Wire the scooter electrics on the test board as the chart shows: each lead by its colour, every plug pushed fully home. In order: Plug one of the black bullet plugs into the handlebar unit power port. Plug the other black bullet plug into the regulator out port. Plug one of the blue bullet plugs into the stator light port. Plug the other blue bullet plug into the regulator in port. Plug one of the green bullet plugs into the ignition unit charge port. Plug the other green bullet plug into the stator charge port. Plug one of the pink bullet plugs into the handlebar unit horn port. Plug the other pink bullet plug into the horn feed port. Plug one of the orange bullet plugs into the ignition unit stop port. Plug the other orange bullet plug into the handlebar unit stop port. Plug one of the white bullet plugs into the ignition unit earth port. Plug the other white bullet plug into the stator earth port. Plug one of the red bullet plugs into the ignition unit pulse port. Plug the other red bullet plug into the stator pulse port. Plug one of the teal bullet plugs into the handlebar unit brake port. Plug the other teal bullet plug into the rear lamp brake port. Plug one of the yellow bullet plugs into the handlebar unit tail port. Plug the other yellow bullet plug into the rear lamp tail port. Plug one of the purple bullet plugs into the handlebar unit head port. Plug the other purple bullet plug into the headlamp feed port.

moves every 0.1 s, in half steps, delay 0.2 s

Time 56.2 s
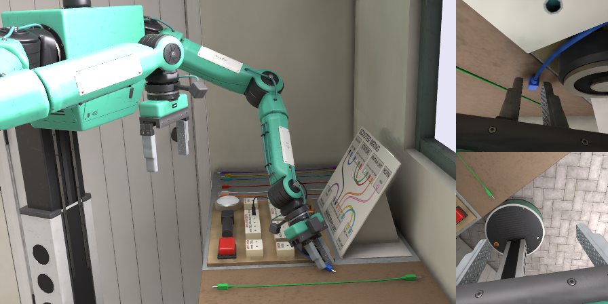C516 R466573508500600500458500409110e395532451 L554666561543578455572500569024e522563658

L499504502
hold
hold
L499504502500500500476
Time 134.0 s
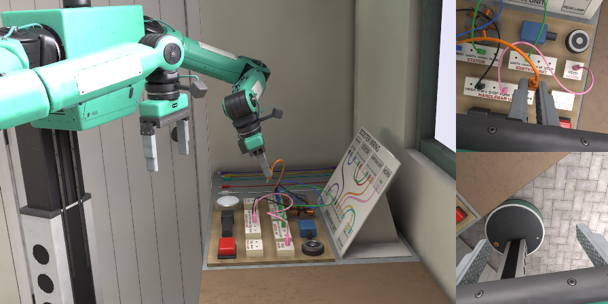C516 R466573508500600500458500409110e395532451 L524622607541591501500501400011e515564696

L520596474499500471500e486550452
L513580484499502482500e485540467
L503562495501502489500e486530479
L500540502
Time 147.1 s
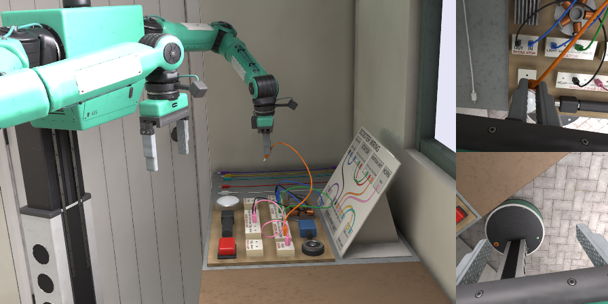C516 R466573508500600500458500409110e395532451 L522616661502600501496502400011e492529741

L464546414499498463500e563554430
L469572427499500455500e558572421
L472588439500500451500
L478592454498500453500
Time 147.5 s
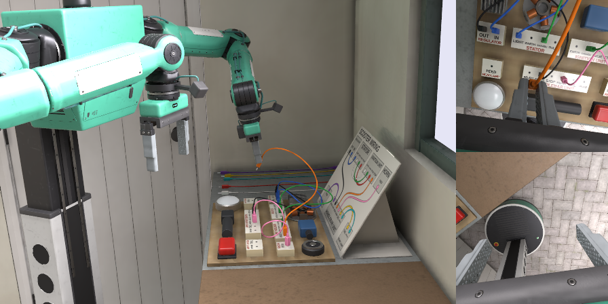C516 R466573508500600500458500409110e395532451 L514622642523597501500501400011e505541727

L483590465497500462500
L489576480498502476500
L492558492500502485500
L496538499e501522479
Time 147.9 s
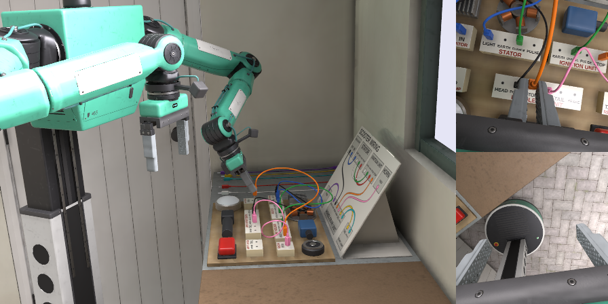C516 R466573508500600500458500409110e395532451 L510642632551586500500500400011e508560713

L498522500
L500508502
hold
L499500502
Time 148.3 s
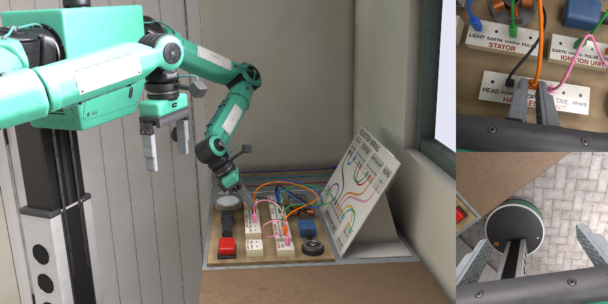C516 R466573508500600500458500409110e395532451 L510649631554584500500500400011e508563711

hold
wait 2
L498500500
L496504501
L496508501
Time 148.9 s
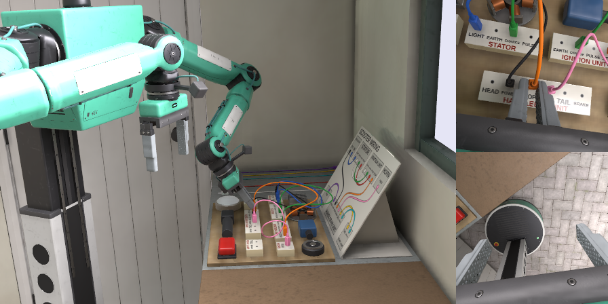C516 R466573508500600500458500409110e395532451 L510650631554584500500500400011e508563711

L496510501
L498510500
L498510500
L499510502
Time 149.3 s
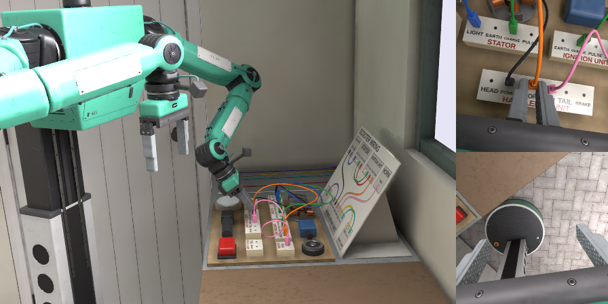C516 R466573508500600500458500409110e395532451 L509652631554584500500500400011e507565710

L499510502
L500512502
L500512502
L500512502
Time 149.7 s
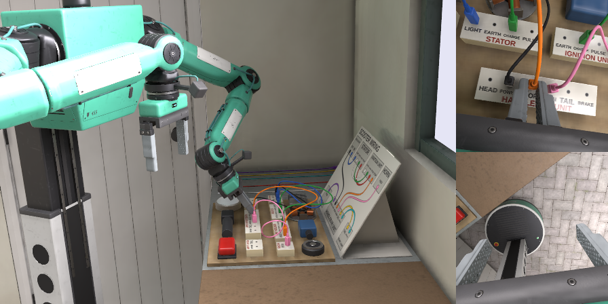C516 R466573508500600500458500409110e395532451 L509654631554584500500500400011e507566710

L500514502
L500518502
L500518502
L500500502500500500500
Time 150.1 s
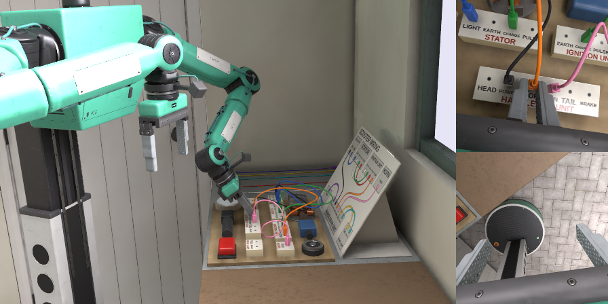C516 R466573508500600500458500409110e395532451 L509656631555584500500500400011e507567709

hold
hold
hold
hold
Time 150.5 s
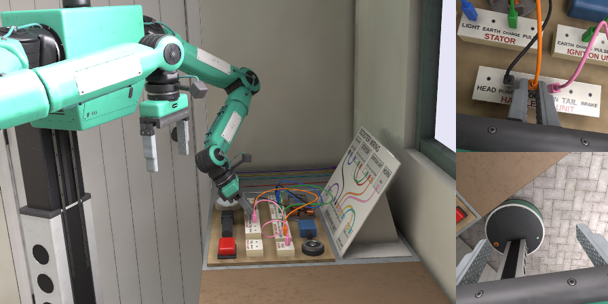C516 R466573508500600500458500409110e395532451 L509656631554584500500500400011e507567709

hold
L500498502500500500500
L500496502
hold
hold
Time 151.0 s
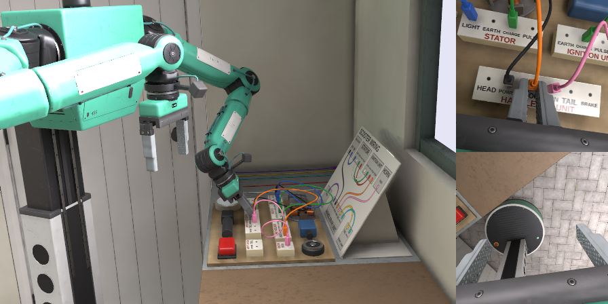C516 R466573508500600500458500409110e395532451 L509656631554584500500500400011e507567710

hold
L498498500500500500500
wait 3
L498498500500500500515
L498498500500500500507
hold
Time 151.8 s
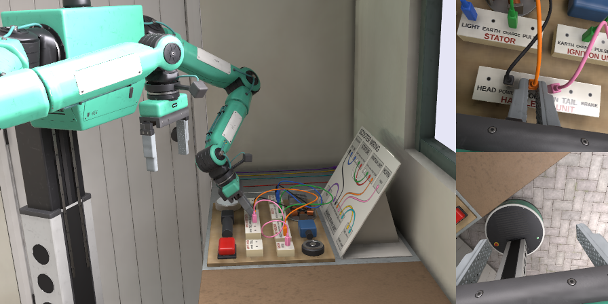C516 R466573508500600500458500409110e395532451 L509656631554584500500500400011e507566710

hold
L496496501
L492488502500500498500
L486478503
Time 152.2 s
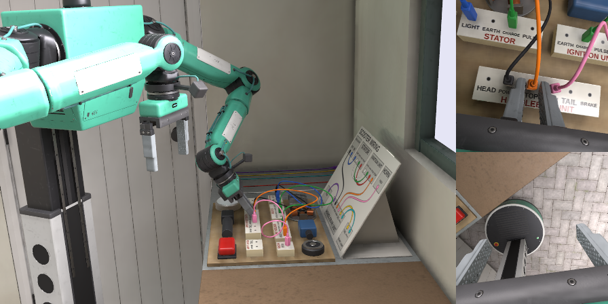C516 R466573508500600500458500409110e395532451 L509655631554584500500500400018e507566710

L478466503500500500500
L473450509501500504500
L473432517501500512500e505460528
L476418529502500522506e503436545
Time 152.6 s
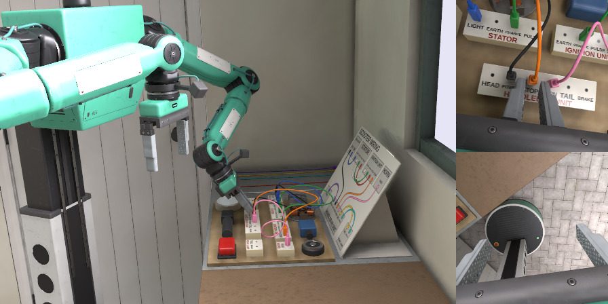C516 R466573508500600500458500409110e395532451 L506650632554584500500500400018e506565712

L483404539500500531500e492412566
L490400552499500537500
L493404564501500543500
L492414576501500545500
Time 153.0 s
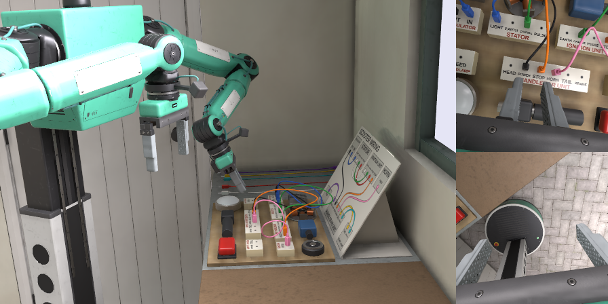C516 R466573508500600500458500409110e395532451 L502631639538593500500500400024e504547726

L491434589501500545500
L491458601501500545500
L490480614499498546500
L491496620499498546500
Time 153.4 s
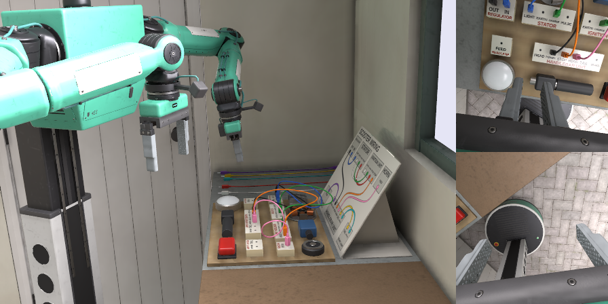C516 R466573508500600500458500409110e395532451 L501616653510599501499501400024e492532741

L491512618501500545500
L490530608501500545500
L492552597501500545500
L493572586501500543500
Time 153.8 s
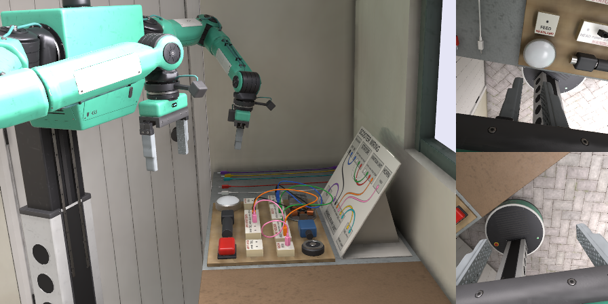C516 R466573508500600500458500409110e395532451 L499616681473596500500500400024e473520753

L494590576501500543500
L492598568501502543500
L489600561502502539500
L487592553502500532500e565562448
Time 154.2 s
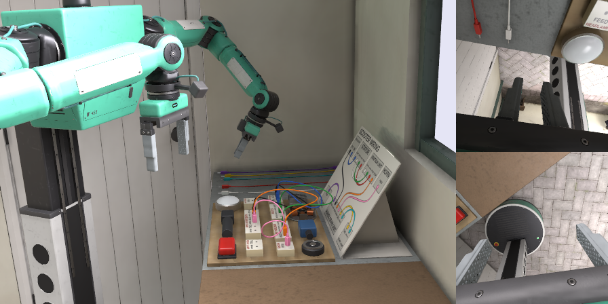C516 R466573508500600500458500409110e395532451 L498633699443582499500500400024e482528748

L484576541502500526500e550554454
L484556527500500516500e534546465
L481538513
L486518503
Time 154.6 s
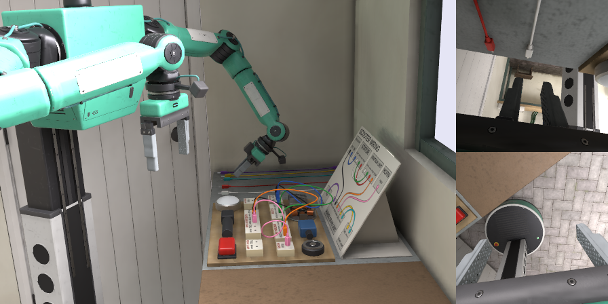C516 R467573508500600500458500409110e395532451 L496651709425566500500500400024e493540739

L492506502502502500500
hold
hold
hold
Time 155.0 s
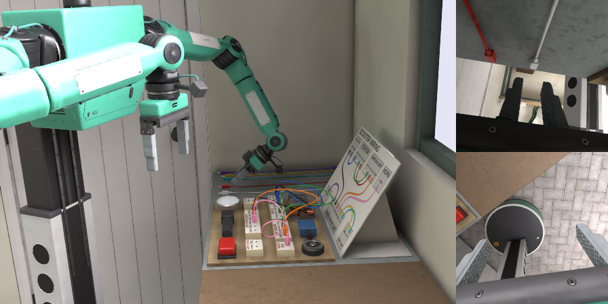C516 R466573508500600500458500409110e395532451 L493656711423564501500500400024e494541738

L485510498
L472522497
L464532497
L465536499
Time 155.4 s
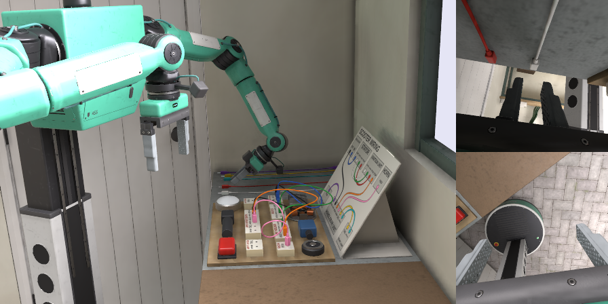C516 R466573508500600500458500409110e395532451 L492657710424565501499500400024e494542737

L475528500
L487518499
L493510498
L496506499
